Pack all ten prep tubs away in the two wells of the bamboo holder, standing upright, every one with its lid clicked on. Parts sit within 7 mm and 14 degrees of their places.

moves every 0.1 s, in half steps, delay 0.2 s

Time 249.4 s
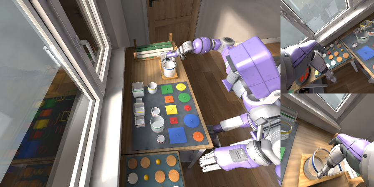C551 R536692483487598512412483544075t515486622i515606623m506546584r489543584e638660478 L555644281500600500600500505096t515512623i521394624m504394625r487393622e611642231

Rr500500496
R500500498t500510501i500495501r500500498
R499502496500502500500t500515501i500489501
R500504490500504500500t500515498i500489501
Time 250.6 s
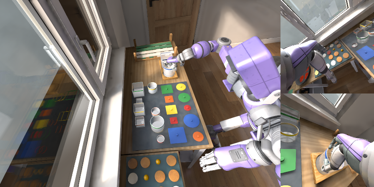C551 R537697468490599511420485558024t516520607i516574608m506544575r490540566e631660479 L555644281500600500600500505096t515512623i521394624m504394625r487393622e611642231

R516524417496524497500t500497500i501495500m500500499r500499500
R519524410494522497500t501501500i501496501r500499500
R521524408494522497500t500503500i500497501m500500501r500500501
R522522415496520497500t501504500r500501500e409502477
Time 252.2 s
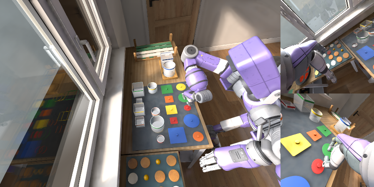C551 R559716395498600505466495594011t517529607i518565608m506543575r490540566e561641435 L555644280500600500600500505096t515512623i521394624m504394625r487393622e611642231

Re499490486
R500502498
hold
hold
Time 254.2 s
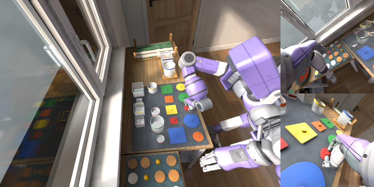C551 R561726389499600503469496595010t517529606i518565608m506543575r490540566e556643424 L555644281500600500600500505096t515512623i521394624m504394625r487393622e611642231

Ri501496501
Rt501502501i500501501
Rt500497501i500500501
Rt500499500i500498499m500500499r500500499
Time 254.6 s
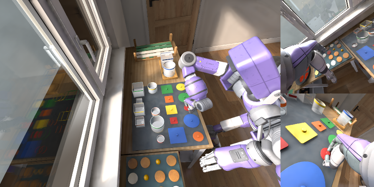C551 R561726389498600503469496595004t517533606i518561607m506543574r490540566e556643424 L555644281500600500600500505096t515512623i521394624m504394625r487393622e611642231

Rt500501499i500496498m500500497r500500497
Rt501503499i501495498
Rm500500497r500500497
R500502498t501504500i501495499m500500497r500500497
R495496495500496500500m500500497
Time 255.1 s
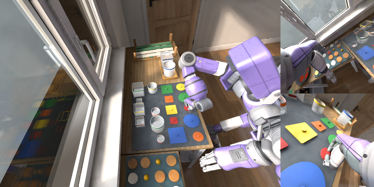C551 R561727389499600503469496595003t518534605i519560606m506543571r490540563e555643424 L555644280500600500600500505096t515512623i521394624m504394625r487393622e611642231

R490486490500492500500t500504499i500494498m500500497r500500497
R478474477500486500500
R464464463500476500500t500505498i501494498m500500497r500501497
R449460448500466500500e503466472
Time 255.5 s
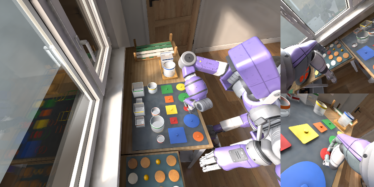C551 R558724387498600503464496593003t518533606i518560607m506543568r490540560e556641423 L555644281500600500600500505096t515512623i521394624m504394625r487393622e611642231

R440462440500460500500m500500497r500501498e503466472
R432460430500456500500e503468472
R432462428500454500500e502476476
R432462430500454502500i501494497m500501499r500501499e503478482
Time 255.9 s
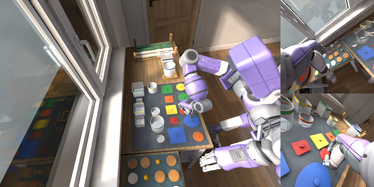C551 R546716374498600503440496580003t517533606i518560608m506543564r490541557e556634418 L555644281500600500600500505096t515512623i521394624m504394625r487393622e611642231

R430462430498452502500e504484480
R432464430498454500500e503486484
R432464428498454500500
R430466428500452502500
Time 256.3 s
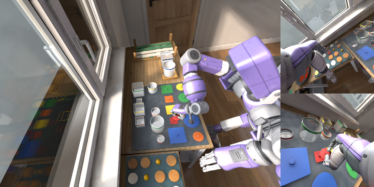C551 R532708359498600502417497555004t517533606i518560608m506544563r490542556e557631413 L555644281500600500600500505096t515512623i521394624m504394625r487393622e611642231

R432472430500452502500
R432486430498454502500
R433502432498456502500
R440522440498460502500
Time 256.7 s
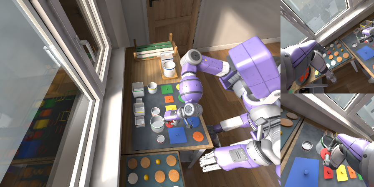C551 R517702344497600501403497524004t517533606i518560608m506544563r490542556e556631409 L555644281500600500600500505096t515512623i521394624m504394625r487393622e611642231

R449540448498464500500
R461550460498474500500
R474548475498484502500
R488536488498490502500
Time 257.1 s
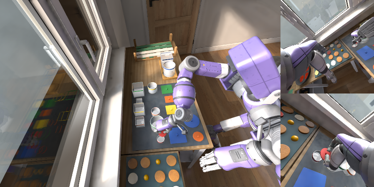C551 R506708333497600500400497499004t517533606i518560608m506544563r490542556e553639403 L555644281500600500600500505096t515512623i521394624m504394625r487393622e611642231

R495522495
hold
hold
hold
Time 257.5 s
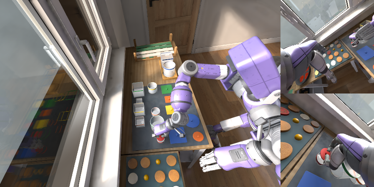C551 R504714331496600499400496495004t517533606i518560608m506544563r490542556e552642402 L555644281500600500600500505096t515512623i521394624m504394625r487393622e611642231

R502508500
R502518502
R502524502
R502522500498500502500
R502520500
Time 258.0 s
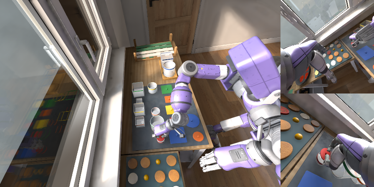C551 R504716332496600499400496495004t517533606i518560608m506544563r490542556e551644402 L555644281500600500600500505096t515512623i521394624m504394625r487393622e611642231

R502518500
R500514500e500500492
R500510500e501498496
R500506500
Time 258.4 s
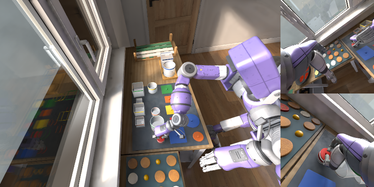C551 R505720332495600498400495495004t517533606i518560608m506544563r490542556e551646402 L555644281500600500600500505096t515512623i521394624m504394625r487393622e611642231

R500508500
R500514500
R500522500
R502530500
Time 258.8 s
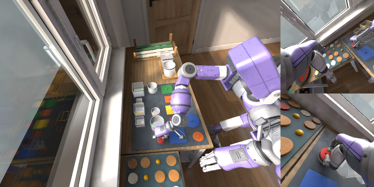C551 R504721332495600498400495495004t517533606i518560608m506544563r490542556e551646402 L555644281500600500600500505096t515512623i521394624m504394625r487393622e611642231

R502536500
R500536502
R500538502503500496500
hold
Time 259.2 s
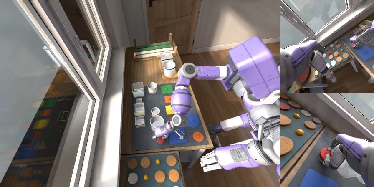C551 R505722331494600497400494495004t517534604i518561607m506544563r490542556e551646402 L555644281500600500600500505096t515512623i521394624m504394625r487393622e611642232

R500538502
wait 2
R500526502t501502500i501496500
R500514502t500499500i500499500
R500504502i500501500
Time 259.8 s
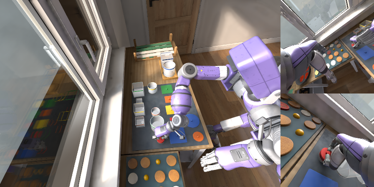C551 R505722331495600498400495495003t517534604i518561606m506544563r490542556e551647401 L555644281500600500600500505096t515512623i521394624m504394625r487393622e611642231

R500496500t500499500
R500492502502500498500
R500492502
R500494500
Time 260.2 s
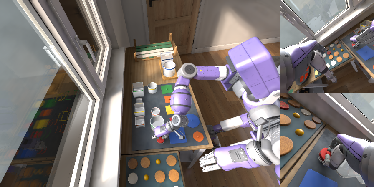C551 R504721332496600499400496495005t517533604i518562606m506544563r490542556e551646401 L555644281500600500600500505096t515512623i521394624m504394625r487393622e610642231

hold
hold
hold
Rt500499501i499501501m500499503r500499502
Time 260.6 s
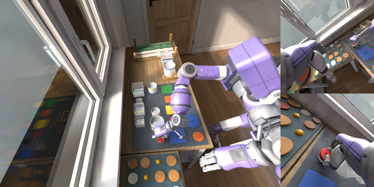C551 R505720332496600499400496495005t517533604i518562606m506544563r490542556e551645401 L555644281500600500600500505096t515512623i521394624m504394625r487393622e611642232

Rt500503502i500497501m500499511r500498510
hold
Ri500496500
Rt500499500i500499500
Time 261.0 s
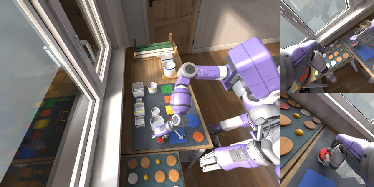C551 R505720332496600499400496495003t517534606i518561608m506543572r490540564e551645401 L555644281500600500600500505096t515512623i521394624m504394625r487393622e611642232

Rt501502498i501497498m500500499r500500499
Rm500500497r500500497
Rt501504498i501496498
R500498500t500503499m500500497r500500497
R500490500m500500497r500500497
R500482500m500500497
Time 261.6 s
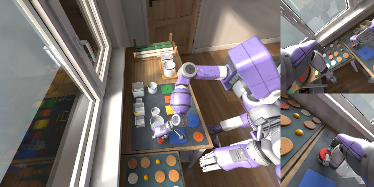C551 R505720332496600499400496495003t518534605i519560607m506543571r490540563e551645402 L555644281500600500600500505096t515512623i521394624m504394625r487393622e611642231

R500478500t500504499r500501498
R500478500t500505498i500496498m500501498r500501498
R500480500
R500486500t501506497i501494498m500500497r500501498
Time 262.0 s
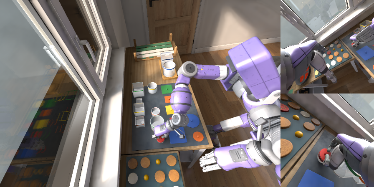C551 R505717332496600499400496495003t518534606i519560607m506543568r490541560e552644402 L555644281500600500600500505096t515512623i521394624m504394625r487393622e611642231

R500492500
Rm500500497r500501498
hold
hold
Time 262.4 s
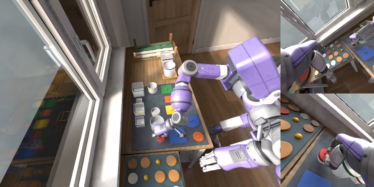C551 R505714332496600499400496495003t518534606i518560608m506544565r490542558e552642402 L555644281500600500600500505096t515512623i521394624m504394625r487393622e611642231

R500496500
R500490500
R500474502
R499460504
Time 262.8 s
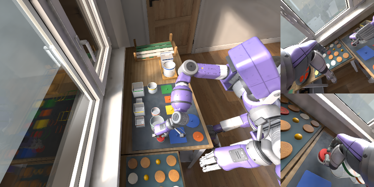C551 R504713332496600499400496495003t518534606i518560608m506544563r490543557e552642403 L555644281500600500600500505096t515512623i521394624m504394625r487393622e611642231

R498440510
R498426520
R497426536
R494434554e521460551
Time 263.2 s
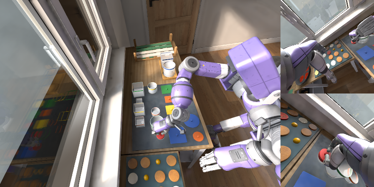C551 R504701334496600499400496495003t518534606i518560608m506544563r490543557e554636406 L555644281500600500600500505096t515512623i521394624m504394625r487393622e611642231

R492452576
R491470592
R491490602
R490502608
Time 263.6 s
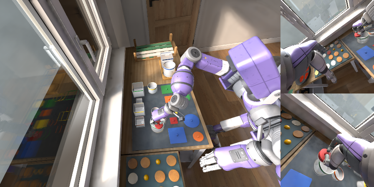C551 R503691349496600499400496495003t518534606i518560608m506544563r490543557e559630420 L555644281500600500600500505096t515512623i521394624m504394625r487393622e611642231

R490514606
R490526596
R493540582e525522560
R494548562
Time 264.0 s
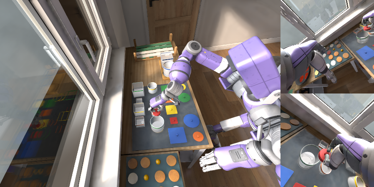C551 R501693371496600499400496495003t518534606i518560608m506544563r490543557e565634438 L555644281500600500600500505096t515512623i521394624m504394625r487393622e611642231

R496548542
R497540526
R498526512
R499514504
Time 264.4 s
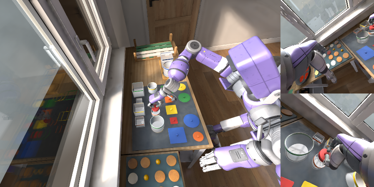C551 R500702380496600499400496495003t518534606i518560608m506544563r490543557e567637444 L555644281500600500600500505096t515512623i521394624m504394625r487393622e611642231

hold
hold
hold
R500506500
R498510500
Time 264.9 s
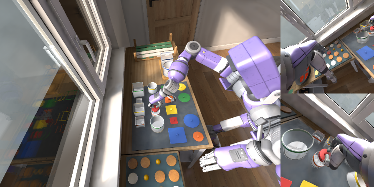C551 R500704382496600499400496495003t518534606i518560608m506544563r490543557e567640445 L555644281500600500600500505096t515512623i521394624m504394625r487393622e611642231

R498514500
R500512500
R500516500
R500520500
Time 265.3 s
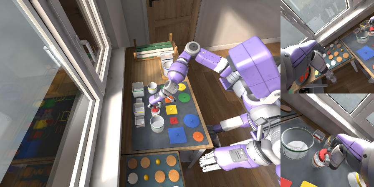C551 R500707381496600499400496495003t518534606i518560608m506544563r490543557e567641445 L555644281500600500600500505096t515512623i521394624m504394625r487393622e611642231

R500524500
R500528500
R500530500
R500530500
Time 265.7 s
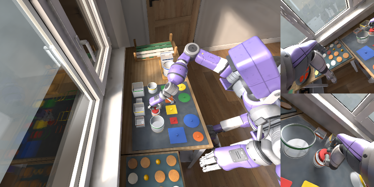C551 R500712381497600499400496495003t518534606i518560608m506544563r490543557e566643445 L555644281500600500600500505096t515512623i521394624m504394625r487393622e611642231

R500524500
R500516500
hold
hold
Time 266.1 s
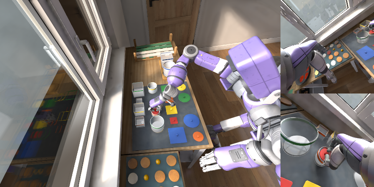C551 R500717382496600499400496495003t518534606i518560608m506544563r490543557e565646444 L555644281500600500600500505096t515512623i521394624m504394625r487393622e611642231

R500500500
hold
Rt500505498i500496498m500501499r500501499
Rt500502499i500499499m500501500r500500499
R500498500t500499500i500501500m500499500r500499500
Rt500498500m500499501r500499501
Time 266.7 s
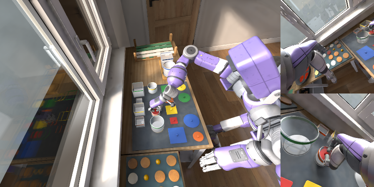C551 R500717382496600499400496495003t518534606i518560608m506544563r490543557e565646444 L555644281500600500600500505096t515512623i521394624m504394625r487393622e611642231

R500496500t500497500i500502500r500500501
R505490497i500503500m500500504r500499504e502486498
R512482490m500500506r500499505
R530472479t500499500m500500506r500499506
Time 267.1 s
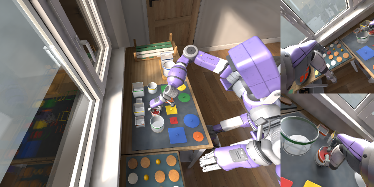C551 R500717382496600499400496495005t518532606i518561608m506544564r490542557e565646444 L555644281500600500600500505096t515512623i521394624m504394625r487393622e611642231

R549462465m500500506r500499505
R571462448r500499504
R588468435m500500503
R601482428
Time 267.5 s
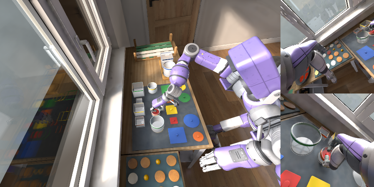C551 R506711377496600499400496495007t518531606i518563608m506544571r490541564e566642444 L555644281500600500600500505096t515512623i521394624m504394625r487393622e611642231

R606496424e476476443
R608510423e469480427
R609518421e464490410
R606524422e462502397
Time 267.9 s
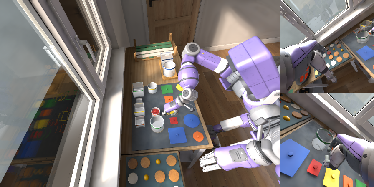C551 R529707361496600499400496495007t518531606i518563608m506544574r490540566e561636432 L555644281500600500600500505096t515512623i521394624m504394625r487393622e611642231

R606526424500500498500e467506384
R599526429
R590526434
R569522450
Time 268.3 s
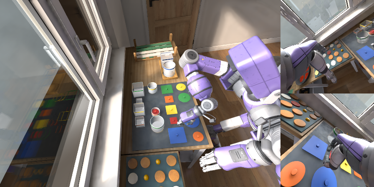C551 R551712344496600500400496495007t518531606i518563608m506544574r490540566e554637408 L555644281500600500600500505096t515512623i521394624m504394625r487393622e611642231

R549520465
R528514481
R514510490
hold
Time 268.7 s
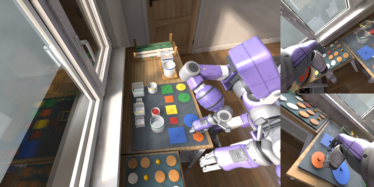C551 R565717335496600500400496495007t518531606i518563608m506544574r490540566e553641393 L555644281500600500600500505096t515512623i521394624m504394625r487393622e611642231

hold
hold
R500510500t500498501i499502500
R500520500
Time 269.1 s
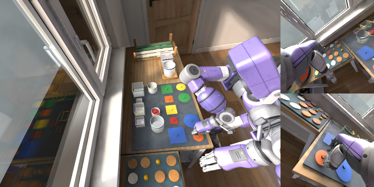C551 R565718334496600500400496495007t518531606i518563608m506544574r490540566e553641392 L555644281500600500600500505096t515512623i521394624m504394625r487393622e611642231

R500528500t500498500
R500528500
R500526500
R500522500
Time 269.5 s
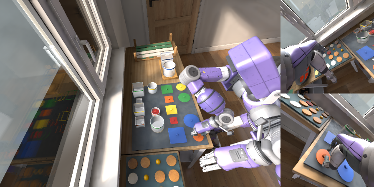C551 R565722334497600500400497495010t518529607i517565608m506544574r490540566e552644391 L555644281500600500600500505096t515512623i521394624m504394625r487393622e611642231

R500518500
R500512500
hold
R500504500
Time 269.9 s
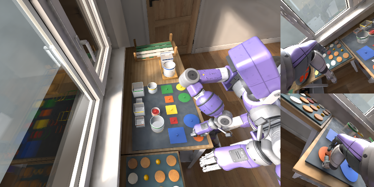C551 R565726334496600500400496495011t518529606i517565608m506544574r490540566e552647390 L555644281500600500600500505096t515512623i521394624m504394625r487393622e611642231

hold
Rt500500501
Rt500502501i500497500
Rt500505500i501495500
hold
Ri500495500
Ri500501500
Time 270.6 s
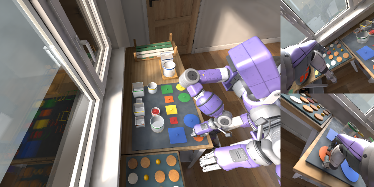C551 R565726334496600499400496495007t517531606i518562608m506544574r490540566e552647390 L555644281500600500600500505096t515512623i521394624m504394625r487393622e611642231

Rt500497500i500499500
Rt500500499i500497499m500500499r500500499
Rt501502499i501495498m500500497r500500497
Rt501504499i501495498
Rt501505499i501494498m500500497r500500497
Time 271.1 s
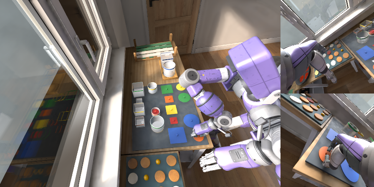C551 R565726334496600499400496495004t518533605i518560607m507544572r490540564e552647390 L555644281500600500600500505096t515512623i521394624m504394625r487393622e611642231

R500500502t500505499m500500497r500500497
R495494503m500500497
R488486508m500500497r500500497
R474474518
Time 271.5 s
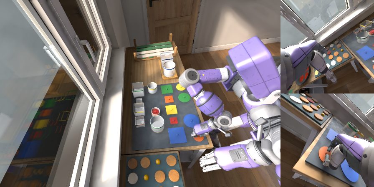C551 R565726334497600500400496495003t518533606i518559608m507544569r490540561e552647390 L555644281500600500600500505096t515512623i521394624m504394625r487393622e611642231

R458466531m500500497r500501497
R439460545
R424456555m500500497
R413454563m500501498r500501499e526462611
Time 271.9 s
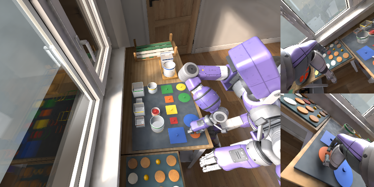C551 R559721339497600499400496495003t518533606i518559608m507544566r490541558e552643398 L555644281500600500600500505096t515512623i521394624m504394625r487393622e611642231

R408456564e533466606
R408456566
R408458566r500501499
R406460568
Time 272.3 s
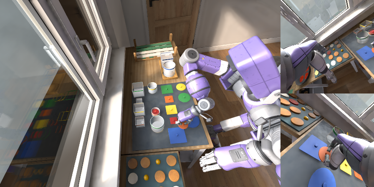C551 R538710354497600499400497495004t518533606i518559608m507545563r490542556e559634425 L555644281500600500600500505096t515512623i521394624m504394625r487393622e611642231

R406466566e530512567
R404474567e523528559
R408488566e518528546
R415504561e511522529
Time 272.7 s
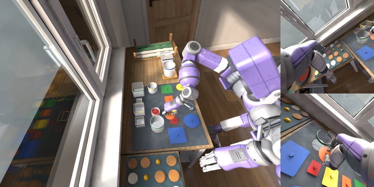C551 R518703368497600499400497495004t518533606i518559608m507545563r490543556e565637440 L555644281500600500600500505096t515512623i521394624m504394625r487393622e611642231

R427518553
R443526542
R462526527
R479518514
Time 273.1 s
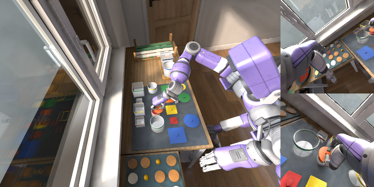C551 R504705379497600499400497495004t518533606i518559608m507545563r490543556e567640444 L555644281500600500600500505096t515512623i521394624m504394625r487393622e611642231

R491510506
hold
hold
hold
